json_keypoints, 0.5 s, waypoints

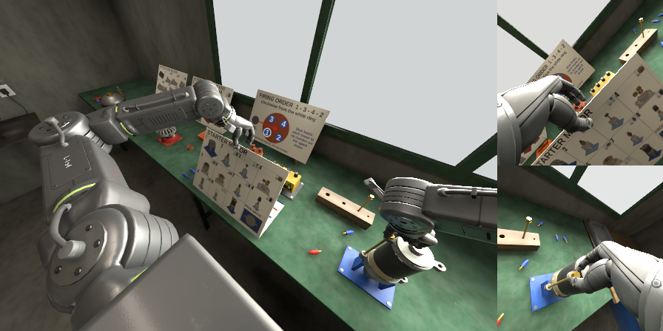R 479 -115 244, -1 1 -100, 69 -73 -2, 1, tips 12 29 104, 14 50 105, 5 36 55, -8 33 50, -17 33 45. L 454 358 317, 0 0 -100, -98 17 0, 33, tips 12 -16 105, 20 -62 105, 5 -63 106, -8 -34 55, -18 -33 50. Base. Camera 116 54 664, 55 45 -71, 64 -77 0
{"right": {"points": [480.4, -116.2, 364.3, 471.6, -107.2, 244.4, 486.3, -122.7, 244.1], "thumb": [12.5, 29.1, 103.8], "index": [14.2, 49.8, 105.3], "middle": [5.1, 36.5, 54.9], "ring": [-7.8, 33.3, 49.8], "little": [-17.5, 33.0, 44.8]}, "left": {"points": [454.1, 357.9, 437.0, 427.6, 362.2, 317.0, 480.2, 352.9, 317.0], "thumb": [12.4, -16.3, 104.7], "index": [19.7, -61.9, 105.2], "middle": [4.9, -62.7, 105.6], "ring": [-8.1, -33.8, 55.1], "little": [-18.2, -33.0, 50.3]}, "base": [0.0, 0.0, 0.000]}

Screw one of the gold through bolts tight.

{"right": {"points": [478.9, -114.8, 366.0, 474.5, -106.1, 246.0, 483.1, -124.2, 246.0], "thumb": [14.5, 36.0, 101.8], "index": [14.2, 41.7, 102.4], "middle": [5.1, 37.5, 52.9], "ring": [-8.8, 34.3, 48.0], "little": [-17.4, 33.8, 43.5]}, "left": {"points": [454.3, 357.5, 436.9, 427.5, 361.7, 316.9, 480.6, 352.3, 316.9], "thumb": [12.3, -16.3, 104.7], "index": [19.6, -61.8, 105.2], "ring": [-8.1, -33.5, 54.6], "little": [-18.0, -33.0, 50.4]}, "base": [-0.1, 0.1, 0.000]}
